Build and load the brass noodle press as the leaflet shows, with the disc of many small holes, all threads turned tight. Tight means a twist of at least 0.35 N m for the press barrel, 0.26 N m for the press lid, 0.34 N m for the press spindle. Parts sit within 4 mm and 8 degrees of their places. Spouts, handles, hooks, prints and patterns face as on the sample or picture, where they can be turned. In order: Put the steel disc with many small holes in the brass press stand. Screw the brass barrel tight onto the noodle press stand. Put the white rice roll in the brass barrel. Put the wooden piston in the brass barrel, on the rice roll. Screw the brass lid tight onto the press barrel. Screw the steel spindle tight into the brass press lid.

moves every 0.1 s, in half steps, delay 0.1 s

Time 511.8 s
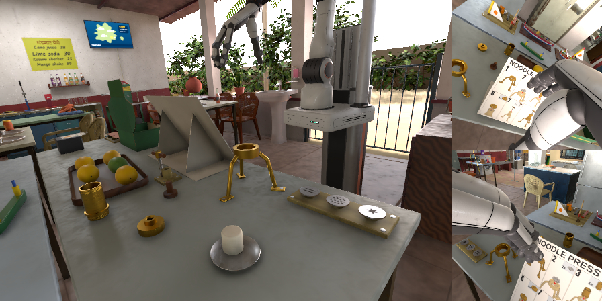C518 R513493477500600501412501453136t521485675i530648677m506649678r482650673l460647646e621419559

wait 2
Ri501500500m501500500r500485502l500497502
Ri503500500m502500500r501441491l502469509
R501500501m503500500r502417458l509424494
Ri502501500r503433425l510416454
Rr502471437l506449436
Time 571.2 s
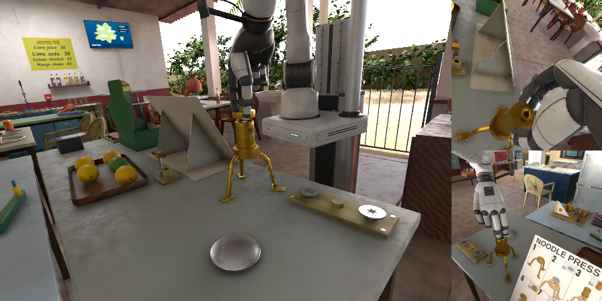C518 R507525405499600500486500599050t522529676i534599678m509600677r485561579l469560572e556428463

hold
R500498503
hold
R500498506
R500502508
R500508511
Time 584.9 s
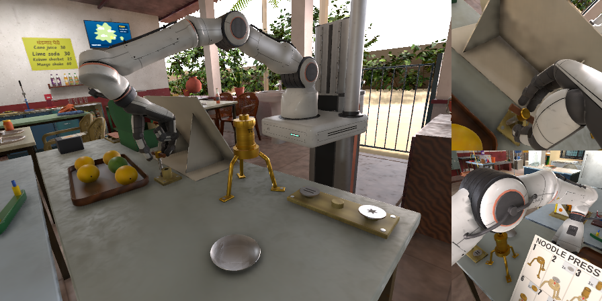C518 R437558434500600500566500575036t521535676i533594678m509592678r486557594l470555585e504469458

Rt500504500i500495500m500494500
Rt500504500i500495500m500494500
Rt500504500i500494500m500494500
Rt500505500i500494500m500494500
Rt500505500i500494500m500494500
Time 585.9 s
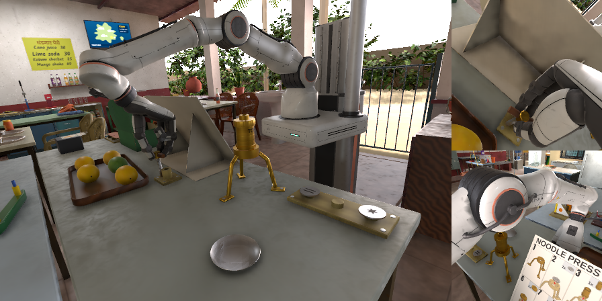C518 R437558434500600500566500575015t521542677i534578679m509579678r486557594l470555585e504469458

Ri499496498r500500496l501501496
R501496501t501511497i499495498r500500496l501501496
R501484501m499493497r499500496l501501497
R500468500r499501496l500501497
R498442496499492501500t500513496i499494498r500501496l500501497
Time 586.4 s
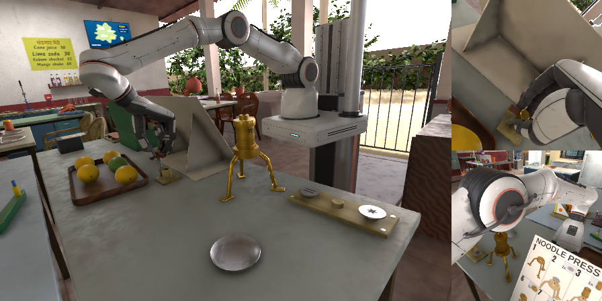C518 R437557434500600500566500575014t522545677i534580678m509579678r486557587l470557578e504469458

R498424487500480500500m499492497r500501496l500501497
R508412469500458500500t501515496i499493498r500501496l500501497
R521414451500436500500t501516496m500491496l500501497
R537416447501424501500r499502498
R547422450501418501500
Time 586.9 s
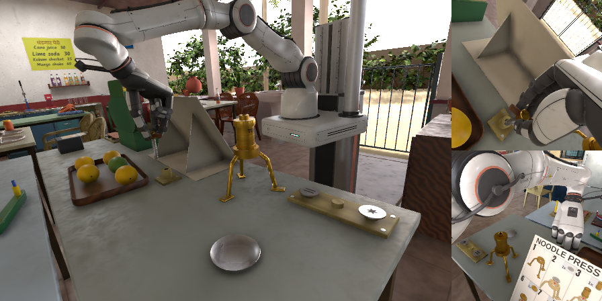C518 R438538427501600499540501592013t522545677i534580678m509578679r486558581l469559573e512460456

R555432456501416501500
R560436460500414503500r500502499
R564440464500412503500
R564442470500414503500
R568446471500414500500
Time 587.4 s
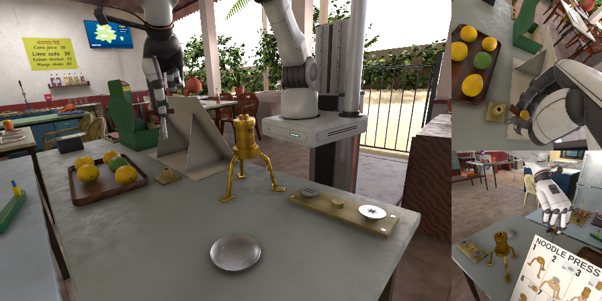C518 R453520415500600500461500592013t522545677i534580678m510578679r486561580l469559572e538435462

R570448475500412500500
R574452476499412501500
R576454481499414501500
R580456482499414501500
R583460485497416500500
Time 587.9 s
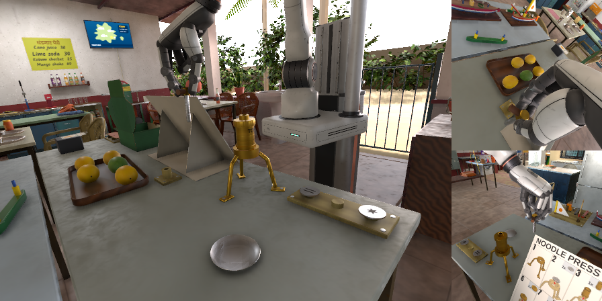C518 R474507407500600501403500524013t522545677i534580678m510578679r486561580l469559572e565419490

R590464489497416500500
R593470494497418500500
R593482500497426497500
R588496506497436497500
R563510509497454497500
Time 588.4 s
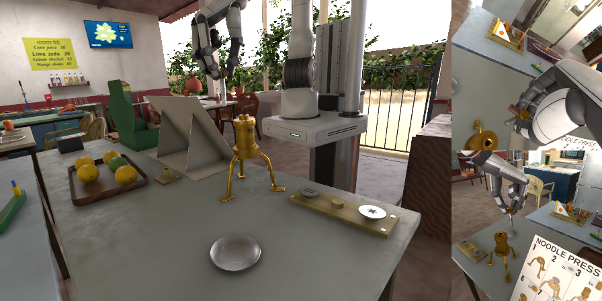C518 R499501404499600501413499450013t522545677i534580678m510578679r486561580l469559572e580419514

R538516509497472497500
R516512507498486496500
R504502504
R499498501
hold
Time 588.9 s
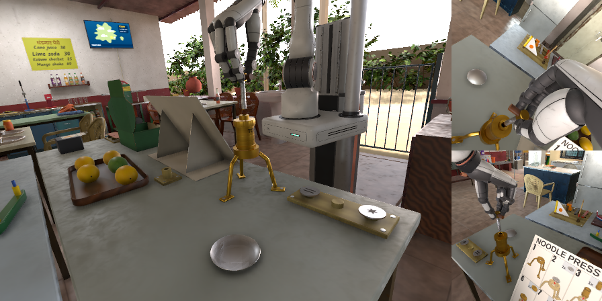C518 R507504406499600500425499434013t522545677i534580678m510578679r486561580l469559572e583420518

hold
hold
hold
R499498501
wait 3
R499502501501498501500
R499506499504494501500
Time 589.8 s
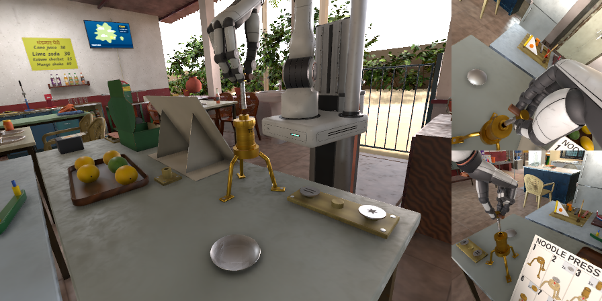C518 R507504406500600500424500435013t522545677i534580678m510578679r486561580l469559572e583420517

R500508497506492500500m499490495
R500508497504492501500
R497508500
R499510501
R500510503500500500500
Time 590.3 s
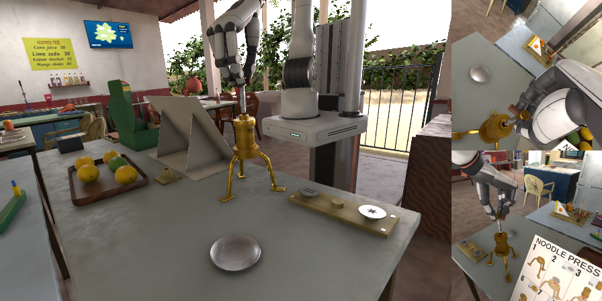C518 R506507405499600503428502430013t522545677i534580678m510578678r486561580l469559572e581419515

R500510503500502500500
R500504503500516500500
R500502503500532500500
R500502503501546499500
R499502504501558499500
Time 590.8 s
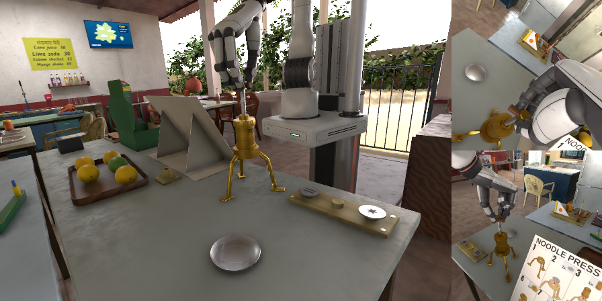C518 R506509405500600503420502440013t522545677i534579678m510578678r486561580l469559572e580419514

R499502504500568500500
R502502504500570500500
R500502503501550501500
R501502501503520500500
hold
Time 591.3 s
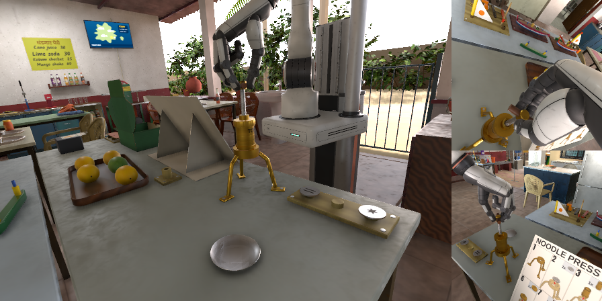C518 R506509406501600502400501491013t522545677i534579678m510578678r486561580l469559572e574418506

R500502503
R500504503t501514496i499495498m498491495
R500502503t501506498i499498499m499496498
Rt500499500i500501500m501500500
R506498500i500501500m501501500
R513496495t500499500i500502500m500502500
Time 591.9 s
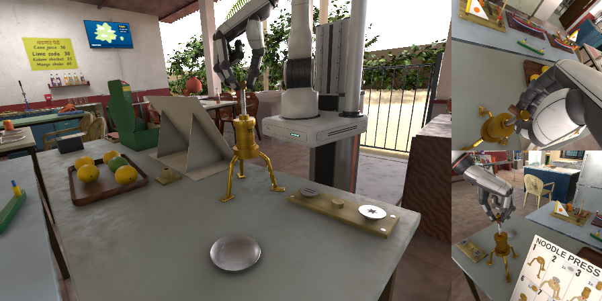C518 R506509406502600503400502492015t522543677i534581678m510580678r486561580l469559572e574418505

R509498484t500498500i500502500m500502500
R500500470497496500500t500496500i500502499m500502499
R483500459496494502500t500492500i500511499m500511498r500497504l501498505
R466500460499494501500t500488500i500516500m499518498r500495506l500498504
R448500479497494500500t501484499i500518500m499520499r500498508l501498508
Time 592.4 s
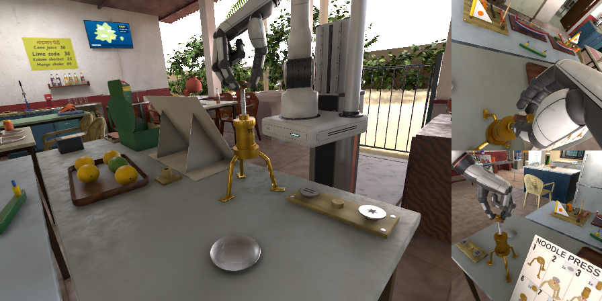C518 R506509400501600502400501491028t520538677i534586678m510587678r486560581l469558574e572418501

R442500500496494502500t502483499i500515500m500514500r500499505l501499506
R447498524496494502500t502487499r500499504l500500504
R457498540499494501500r500500503l500500503
R473498552499494501500r500500503
R495500558499494501500t492500500r500500503
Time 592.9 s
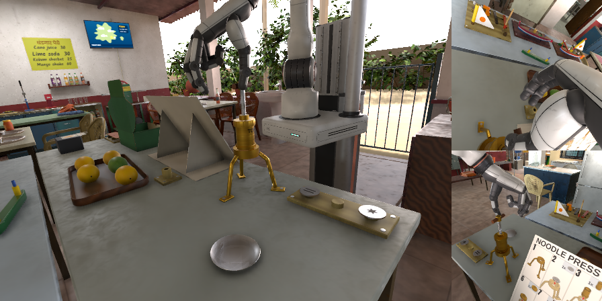C518 R493509400501600501401501485072t529515676i534608678m509608677r486556590l469556582e571418498

R517500557500492503500t488500500r500500503l501499501
R536504553501488501500t481495501l501499501
R551510534503488500500t478485502
R558510505503490500500t479481501
R549504477501490501500t485489499
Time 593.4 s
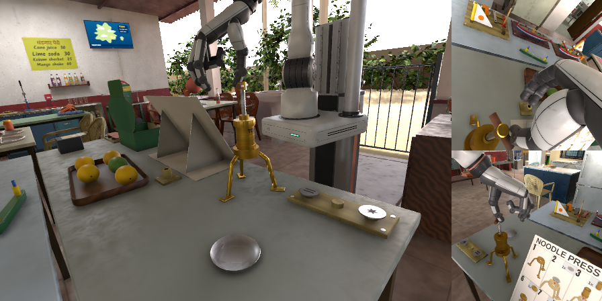C518 R496509411501600500402501481064t524523676i534608678m509609677r486557594l470555585e577418509

R536502462501492499500
R518500451501492499500t501498501
R500500448500492500500t509507501
R480500454499494499500t512511501
R462500462499494499500t513516501
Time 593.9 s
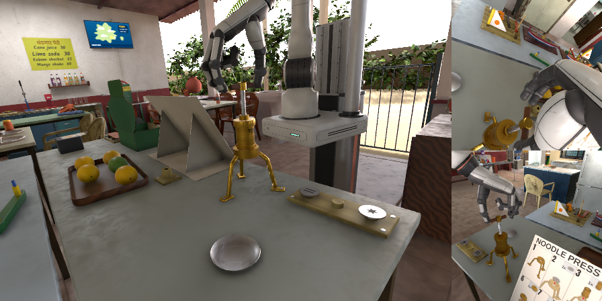C518 R504509399500600501404500473077t514510676i534608678m509609677r486557594l470555585e573418503

R447502480497494500500t507518500
R441502502499494501500t501518499
R446500526499494501500t495513499
R457500542499492501500t491506499
R480498553497492503500t492501500
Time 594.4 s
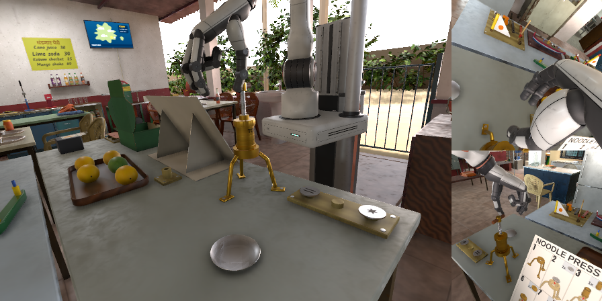C518 R493510396501600502405502469057t528530676i534608678m509609677r486557594l470555585e570418498

R499498557497494503500t494499500
R519500550499494501500t495496500
R537500540501494501500t496494500
R549500521501494501500t497493501
R555500503501494499500t498492501
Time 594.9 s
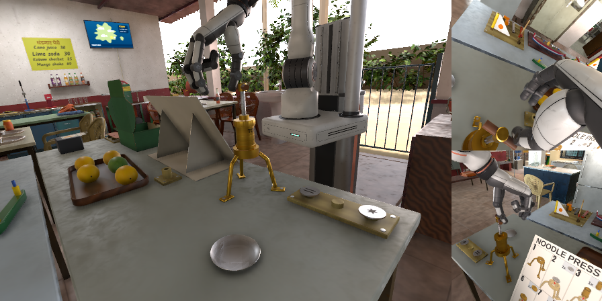C518 R495510409500600500407500462057t519530676i534608678m509609677r486557594l470555585e578419511

R549500480501494499500t500492501
R540500463501494499500t501493500
R523502453500494497500t502493500
R504502446499494499500t503495500
R481500450499494499500t504498501
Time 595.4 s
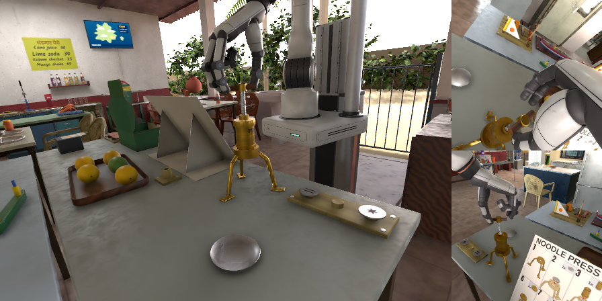C518 R505510401500600501410500457067t517520676i534608678m509609677r486557594l470555585e575418507

R465500461499496499500t505500501
R454498479499496499500t505503501
R449498496499494501500t505505500
R451498517497494503500t503507500
R460498537499494501500t501508499
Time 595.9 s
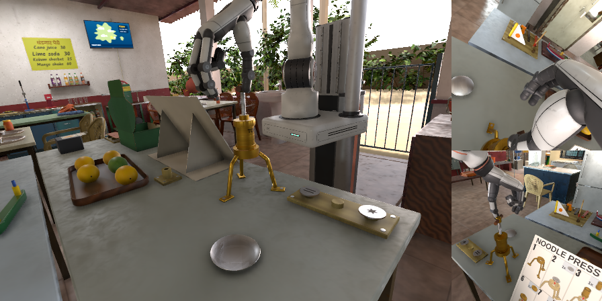C518 R496510393501600502412501452071t523516677i534608678m509609677r486557594l470555585e571418499

R478500550499494501500t499508499
R495500555499494501500t496506499
R517498552500494500500t495502500
R537500543500494500500t495499500
R550502525500494500500t496496500
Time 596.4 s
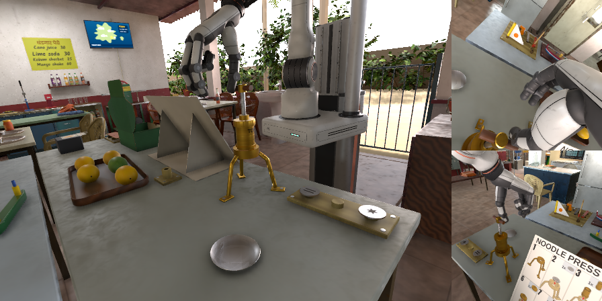C518 R493510405500600500415501447058t523529676i534608678m509609677r486557594l470555585e578418509

R557500507500494500500t497494500
R552500483503494500500t499493501
R541500465501494499500t500493501
R524502454500494497500t502494501
R507500446t503496500
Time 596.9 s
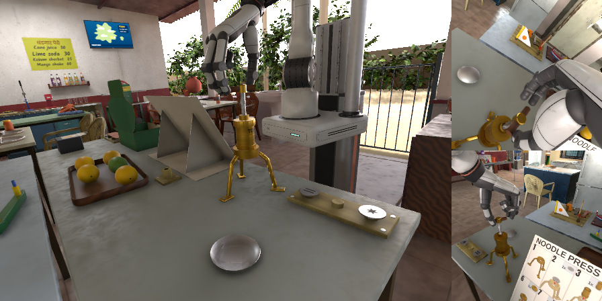C518 R505511403500600501418500443063t518524676i534608678m509609677r486557594l470555585e579419513

R484500450500496500500t504498500
R468500459500494500500t505500500
R455500477499494499500t505503500
R447500495497494500500t504505500
R450498516496494502500t502506500
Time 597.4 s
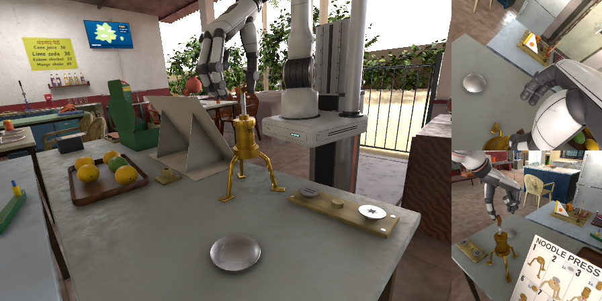C518 R499511392501600502422502438070t523517677i534608678m509609677r486557594l470555585e572418500

R460498534497494503500t500507500
R476498546499494501500t497507500
R495500555500494500500t495504500
R516500553500494500500t494501500
R535500544500494500500t495498500
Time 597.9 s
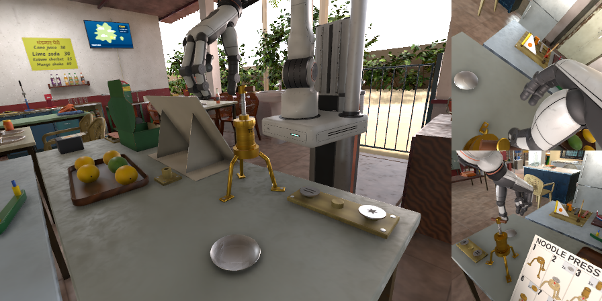C518 R492511400501600501425501434060t525527677i534608678m509609677r486557594l470555585e574418503

R549500527500494500500t497496500
R555500508500494500500t499494500
R548500490t500494500
R538500478t501494500
R526502469t502495500
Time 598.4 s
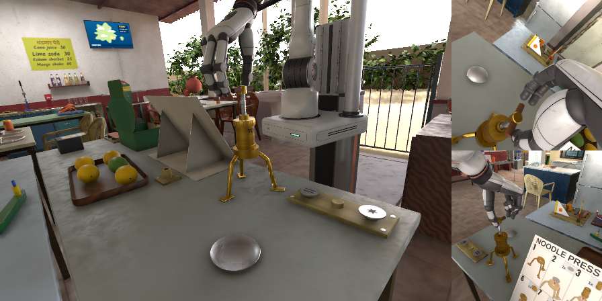C518 R503511405500600500428500431062t518525676i534608678m509609677r486557594l470555585e581419513

R516500468t503496500
R505500472t504498500
R501498476t505499500
R494500480t505501501
R488498483t506503501
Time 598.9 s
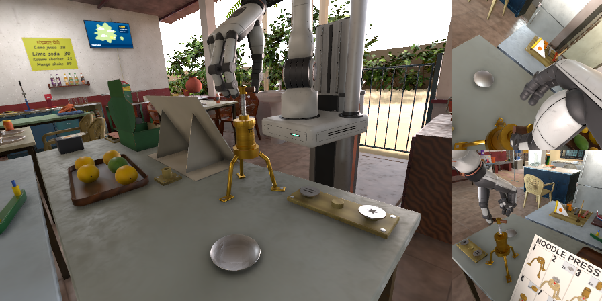C518 R507512397500600501428501430069t518518676i534608678m509609677r486557594l470555585e577418509

R485498486t507506501
R484498488t507511500
R486498489t507514500
R487500490499500501500t507518499
R490498490t507521499
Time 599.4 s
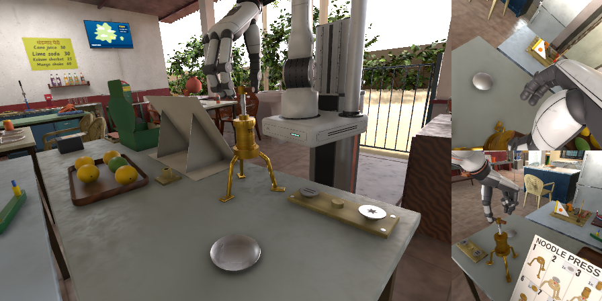C518 R505512394501600501428502430078t520510677i534608678m509609677r486557594l470555585e575418505

R491498492t506524499
Rt506527498
Rt506530498
Rt505531497
Rt505532497
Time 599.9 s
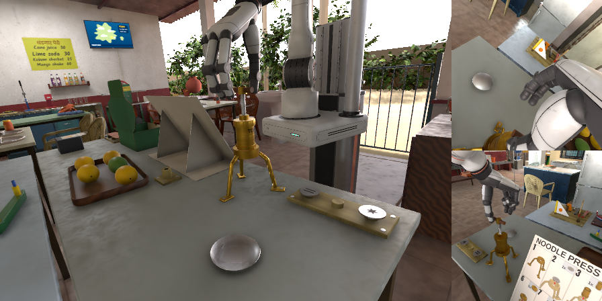C518 R504512394501600502429502430075t522512677i534608678m509609677r486557594l470555585e574418504

Rt505533497
Rt505535496
Rt505536496
Rt505537495
Rt505538494
Rt505539494
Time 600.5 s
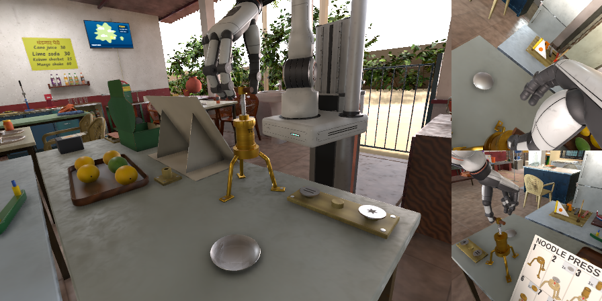C518 R505512394501600502429502430072t522516677i534608678m509609677r486557594l470555585e574418505

Rt505539494
Rt505539493
Rt505540493
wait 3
R499496499t504540492
R509492508t504541492
R512470511
R507440507497500503500t505530493
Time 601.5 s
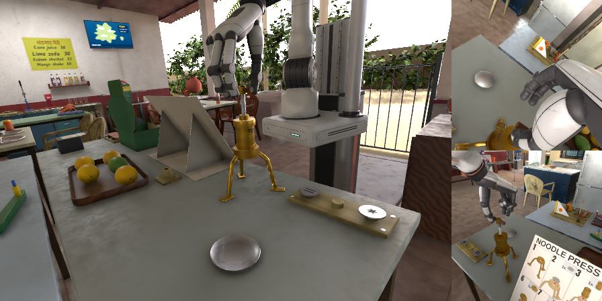C518 R508511397501600501428502430056t522531676i534608678m509609677r486557594l470555585e577418509

R507416507497500503500t504524494
R516422515t500499501
R525432523500500500500t497477506
R528438526t496474506
R523452525500500500500t498481503
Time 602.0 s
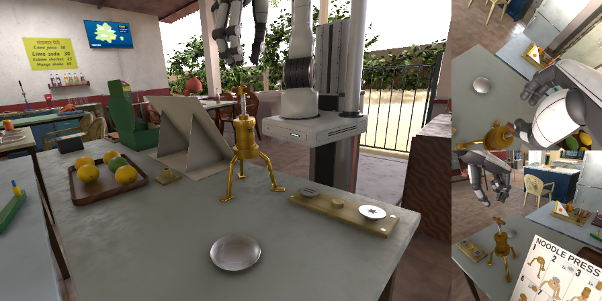C518 R512491400499600499428499430053t522534676i534608678m509609677r486557594l470555585e582420519

R516466518t499491501
R509482511
hold
R499498501499500499500
hold
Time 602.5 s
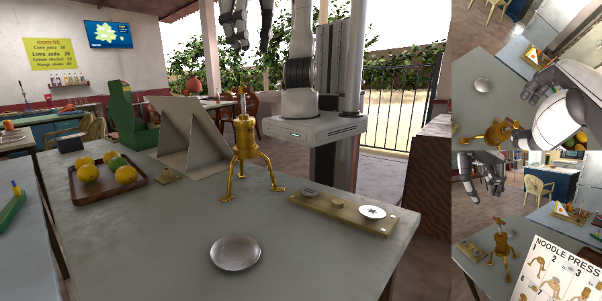C518 R515487403499600499428499430062t521525677i534608678m509609677r486557594l470555585e583421522

R500500503500500500500
hold
hold
R499498501
hold
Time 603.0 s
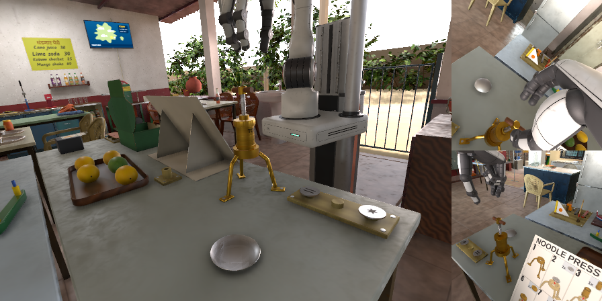C518 R515487403499600499428498430062t521525677i534608678m509609677r486557594l470555585e583421522

hold
hold
hold
hold
hold
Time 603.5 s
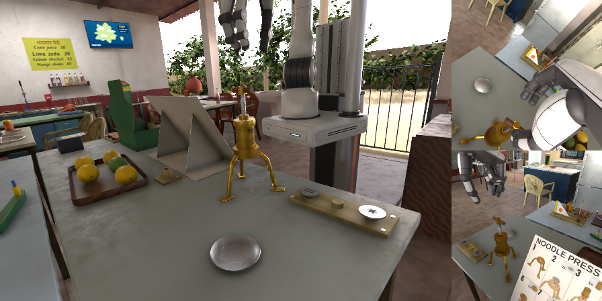C518 R515487403499600499428499430062t521525677i534608678m509609677r486557594l470555585e583421522

done
